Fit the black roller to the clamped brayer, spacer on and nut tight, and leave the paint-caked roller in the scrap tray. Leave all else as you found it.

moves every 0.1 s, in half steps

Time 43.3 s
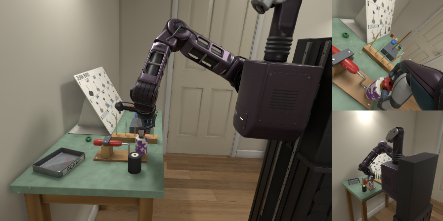C517 R482577412500600500502500600021t513516591i513564591m506536562r492534555l482533550e506489433

hold
hold
hold
hold
Rt501505500i501495500
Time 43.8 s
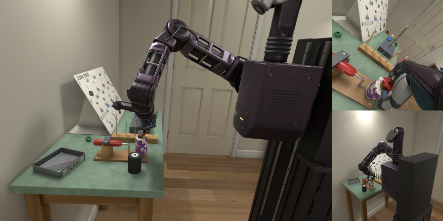C517 R482577412499600500507500600021t513516591i513563591m506536562r492534555l482533550e506489432

R502500500500498500500
Ri501495500
R502498500500496500500t500498499i500495500
R500498500500492500500i500495500
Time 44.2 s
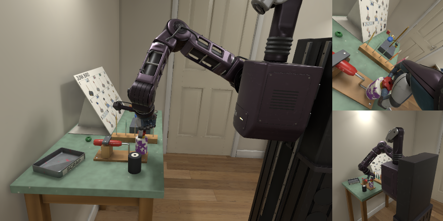C517 R483577412500600500505500600016t514518591i514557592m506536562r492534555l482533550e506489432

R500498500500486500500i500498500
R502500498500470500500t500503500i501497499l500500499e499498510
R502500498500450500500t500508499i501494497m500500498r500500498l500500498
R502500498500422500500t501510498i502491496m500500497
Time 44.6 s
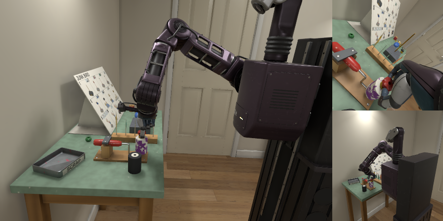C517 R482577412500600500482500598013t514520590i515555591m506536561r492534554l482533549e506489434

R500498500500400500500r500500497l500500498
R500498500500386500500t501510497i502490496m500500497l501500498
R502498500500382500500r500500498e508494576
R502498500500382502500t500510496m500500497r500500498l500500498e504518608
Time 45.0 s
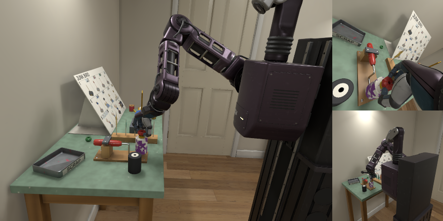C517 R482577412501600500421500562012t515521591i515555592m506536557r492533552l483533547e508484442

R500500500500382502500i501489495r500500498l500500498e508530626
R500498498500380502500e516548641
R502498498500382500500i502489496m500500498r500500498l500500498e527568654
R502498500498382500500e541584656
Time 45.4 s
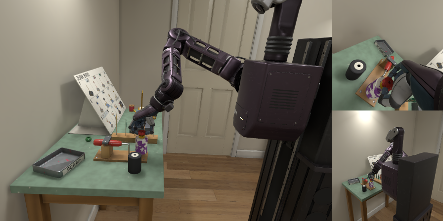C517 R482577412501600500401501489012t515522590i515556592m506536555r492533550l482533545e510493467

R500500502498382500500e548570625
R502500500500382500500m500501498r500501499l500501499e543528578
R504500500500386500500
R502500500498414500500
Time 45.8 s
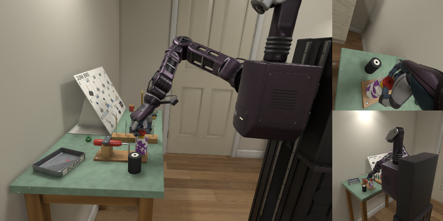C517 R482577412500600501435501424012t514522590i515557592m506537553r492534548l482534543e517499483

R502498500496444500500
R500498500498468500500t501507497i501488494r499501499l500501499e495446454
R498498500500474500500e496480480
R498500500500474500500
